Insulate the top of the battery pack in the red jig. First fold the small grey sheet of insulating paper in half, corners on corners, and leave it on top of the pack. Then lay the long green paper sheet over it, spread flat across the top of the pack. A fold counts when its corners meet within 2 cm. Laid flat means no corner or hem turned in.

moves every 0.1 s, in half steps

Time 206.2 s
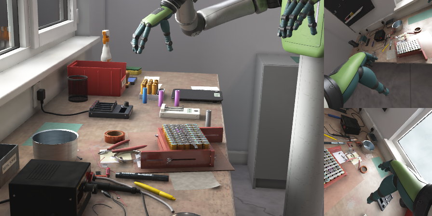C516 R493565640500600500414500450096t515488623i521606624m504606625r487607622l472604602e528553730 L589540577500600500587500550096t515512623i521394624m504394625r487393622l472396602e682529559

Lr500501500
L493510496500502500500t500494501i500506501m500506500r500506500l500504502
L478524489500504500500t500489501i500511501m500512500r500512500l500509504
L465540485500506500500t500489501i500512501m500512500r500512500
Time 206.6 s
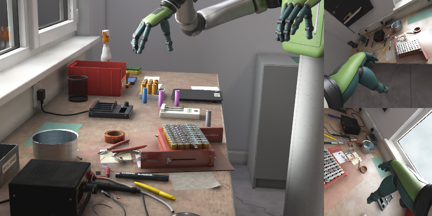C516 R493565640500600500414500450096t515488623i521606624m504606625r487607622l472604602e528553730 L586543575500600500588500548086t515504624i521403626m504402625r487402622l472402605e681530559

L455550479500508500500t500488500i500512500m500512500r500512500
L445560476500510500500t500488500i500511500m500512500r500512500l501505503
L434572473500512500500t500488500i500511500m500512500r500512500l501510503
L429576470498512501500t500488500i500511500m500512500r500511500l501513503
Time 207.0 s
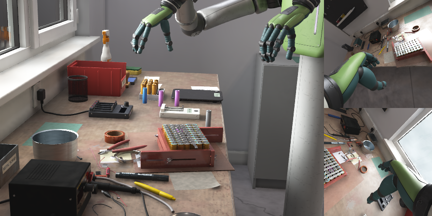C516 R493565640500600500414500450096t515488623i521606624m504606625r487607622l472604602e528553730 L573557570500600501591500541058t515490624i521417626m504417625r488417622l473411609e675536559

L431576469498512501500t500493500i500502500m500501500r500505500
L432576471501512502500t501479497i500509499m500504499r500504500l500507500
L429578470501512502500t500499500i500502500m500503500l500503500
L431576467498512501500t500493499i500507499m500505499
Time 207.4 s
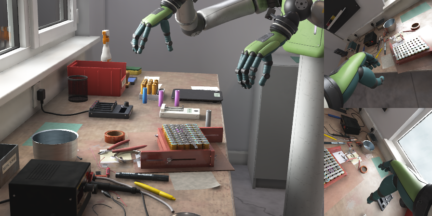C516 R493565640500600500414500450096t515488623i521606624m504606625r487607622l472604602e528553730 L560572564500600501594500534038t516476623i521424625m504421625r488421622l473420609e665545560

L431576469498514501500t499508501i500499500m500502500
L431576469499514502500
L431576469499512502500e442526516
L431576469498512501500e437522520
